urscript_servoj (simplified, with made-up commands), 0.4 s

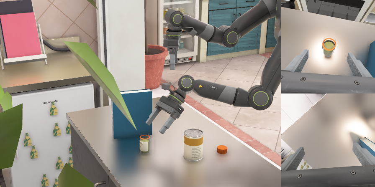R joints 62 -21 58 -4 -116 29, 597 68 1123, 0 0 -100, 0 100 0, 110. L joints 21 15 81 -17 -68 46, 639 403 962, 54 46 -70, 64 -77 0, 88. Torso joints 878. Camera 446 2073 1728, 14 -93 -35, -99 -15 -1
right: servoj([1.0791, -0.3673, 1.0039, -0.0717, -2.0279, 0.5057])
right: rq_move(0)
left: servoj([0.3734, 0.2555, 1.4086, -0.2942, -1.1930, 0.8017])
left: rq_move(51)
set_torso([0.878])

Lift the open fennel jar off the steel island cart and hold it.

right: servoj([1.0796, -0.3675, 1.0024, -0.0716, -2.0272, 0.5061])
left: servoj([0.4031, 0.2682, 1.2972, -0.2897, -1.1150, 0.8237])
left: rq_move(97)
